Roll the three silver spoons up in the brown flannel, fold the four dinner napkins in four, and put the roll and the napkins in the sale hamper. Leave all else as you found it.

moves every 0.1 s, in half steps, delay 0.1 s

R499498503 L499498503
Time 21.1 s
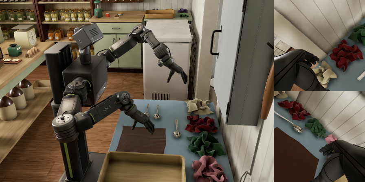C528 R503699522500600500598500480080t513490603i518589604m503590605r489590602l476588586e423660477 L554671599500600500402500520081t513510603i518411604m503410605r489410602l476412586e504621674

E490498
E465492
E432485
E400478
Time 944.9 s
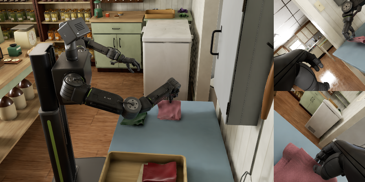C528 R548710610501600507516492598001t513534602i520549604m505548604r492536547l482535543e488677538 L494688680548587486417550524034t512484604i520438606m505437605r492466555l482467550e389642722

R492444473500510500500
R490440469502512499500
R489436468502514499500
R488432466504518500500
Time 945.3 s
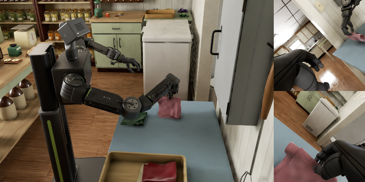C528 R547702606502600507521493597001t513534602i520549604m505548604r492536547l482535543e489674532 L494688680548587486417550524034t512484604i520438606m505437605r492466555l482467550e389642722

R486432462504520500500e497474451
R483434459504522500500e494464441
R480438454504524498500
R479444450504524498500
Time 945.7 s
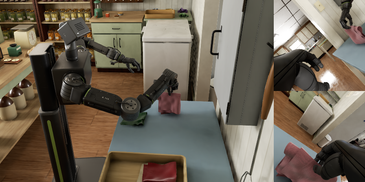C528 R546692601503600509531491595001t513534602i520549604m505548604r492536547l482535543e488670524 L494688680548587486417550524034t512484604i520438606m505437605r492466555l482467550e389642722

R476450445502526499500
R472458436503526501500
R468462422501528502500
R461468408501530502500
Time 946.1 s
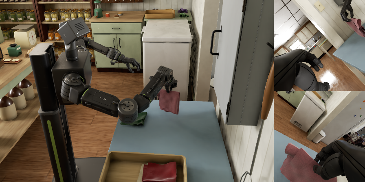C528 R542684593505599509543489590001t513534602i520549604m505548604r492536547l482535543e485667514 L494688680548587486417550524034t512484604i520438606m505437605r492466555l482467550e389642722

R452470394498532501500
R447474384498534501500e434472394
R443474375498536501500e420462387
R438478370499536503500e410460390
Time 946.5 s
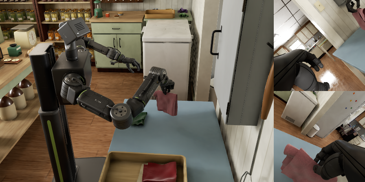C528 R536679578506599508557489581001t513534602i520549604m505548604r492536547l482535543e478665501 L494688680548587486417550524034t512484604i520438606m505437605r492466555l482467550e389642722

R435480367499536503500
R436484369499536503500
R436488371499536503500
R439490376497536504500
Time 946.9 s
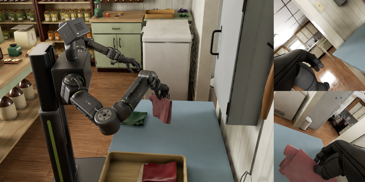C528 R527676559508599507572490569001t513534602i520549604m505548604r492536547l482535543e464660484 L494688680548587486417550524034t512484604i520438606m505437605r492466555l482467550e389642722

R439492381497534504500
R438494383498534505500
R439494385498534505500
R437494386496534506500
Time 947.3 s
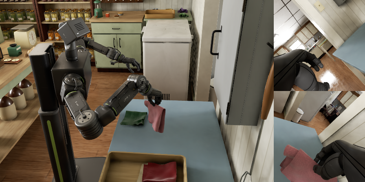C528 R518675540507600505583491554001t513534602i520549604m505548604r492536547l482535543e446655473 L494688680548587486417550524034t512484604i520438606m505437605r492466555l482467550e389642722

R438494388496534506500
R437496391497532508500
R438496392497532508500
R439496396497532508500
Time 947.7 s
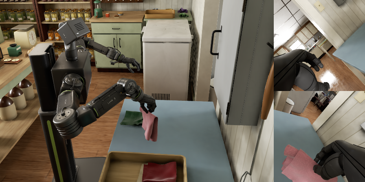C528 R509674523505600503592494539001t513534602i520549604m505548604r492536547l482535543e427649468 L494688680548587486417550524034t512484604i520438606m505437605r492466555l482467550e389642722

R440496398497530508500
R442498401497528508500
R444500405497528508500
R444502405496526506500
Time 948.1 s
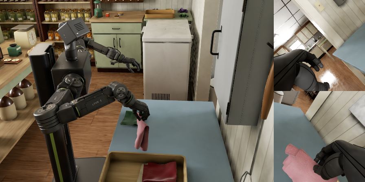C528 R500674507502600501597498523001t513534602i520549604m505548604r492536547l482535543e410642468 L494688680548587486417550524034t512484604i520438606m505437605r492466555l482467550e389642722

R444504405496526506500
R444508405499526507500
R446510406499524507500
R451512415499522507500e442492519
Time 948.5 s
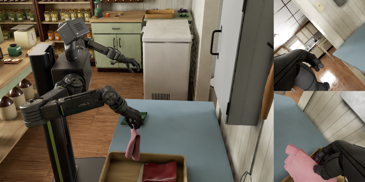C528 R492674492498600500600502510001t513534602i520549604m505548604r492536547l482535543e397637471 L494688680548587486417550524034t512484604i520438606m505437605r492466555l482467550e389642722

R456514426499522507500e452494516
R463516445499520507500
R469520462499516507500
R477528480499514507500
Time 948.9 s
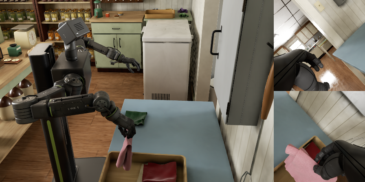C528 R484677480495600500600505498001t513534602i520549604m505548604r492536547l482535543e389636474 L494688680548587486417550524034t512484604i520438606m505437605r492466555l482467550e389642722

R482534491501512506500
R486542498501512506500
R487546502501510506500
R490544502501508506500
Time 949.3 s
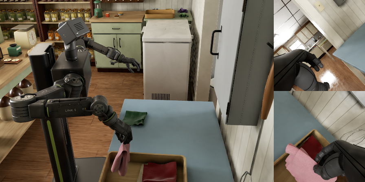C528 R481681478491600501599509491001t513534602i520549604m505548604r492536547l482535543e387634475 L494688680548587486417550524034t512484604i520438606m505437605r492466555l482467550e389642722

R492536502500506504500
R496524500
hold
R498504501
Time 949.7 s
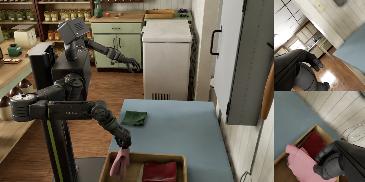C528 R480687478489599502599511487001t513534602i520549604m505548604r492536547l482535543e388634475 L494688680548587486417550524034t512484604i520438606m505437605r492466555l482467550e389642722

hold
hold
hold
hold
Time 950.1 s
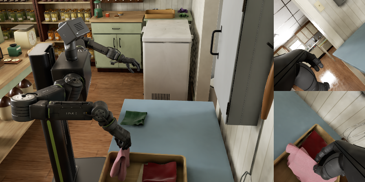C528 R480688478488599501598512487001t513534602i520549604m505548604r492536547l482535543e388634475 L494688680548587486417550524034t512484604i520438606m505437605r492466555l482467550e389642722

hold
hold
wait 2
R493504499501500502500
R488508497500498504500
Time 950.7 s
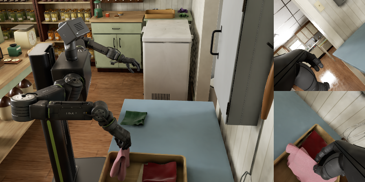C528 R480688478488599501598512487001t513534602i520549604m505548604r492536547l482535543e388634475 L494688680548587486417550524034t512484604i520438606m505437605r492466555l482467550e389642722

R480512494502496508500
R473514495501496511500
R471516494501496511500
R468514498501496511500
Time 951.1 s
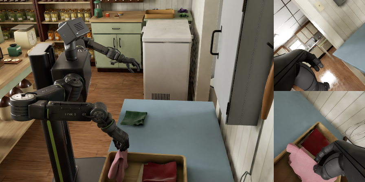C528 R477690477485599502598516489001t513534602i520549604m505548604r492536547l482535543e387633475 L494688680548587486417550524034t512484604i520438606m505437605r492466555l482467550e389642722

R469512499501494511500
R466508503502494510500
R466506503502494510500
R464504504501496511500
